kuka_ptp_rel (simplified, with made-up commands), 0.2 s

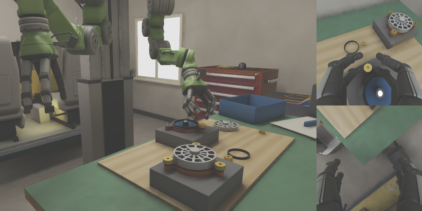R joints 52 -23 87 53 128 148 109, 356 -502 236, 15 2 -99, 78 -61 11, 126, tips 18 -74 147, 18 74 147, -18 74 147, -18 -74 147. L joints -28 -51 85 57 17 -55 105, 491 -33 132, 59 -35 -73, -47 -88 4, 29, tips 18 22 147, 18 -22 147, -18 -22 147, -18 22 146. Torso joints 786. Base. Camera 907 -726 351, -65 72 -23, 74 67 1

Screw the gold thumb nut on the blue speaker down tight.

R: PTP_REL {A1 0.01, A2 -0.12, A3 0.32, A4 -0.09, A5 -0.16, A6 0.21, A7 -0.17}
L: PTP_REL {A1 0.00, A2 12.65, A3 4.38, A4 -14.21, A5 7.85, A6 -23.15, A7 11.48}
L: GRIP(29.1)
SET_torso({t1 -1.0})
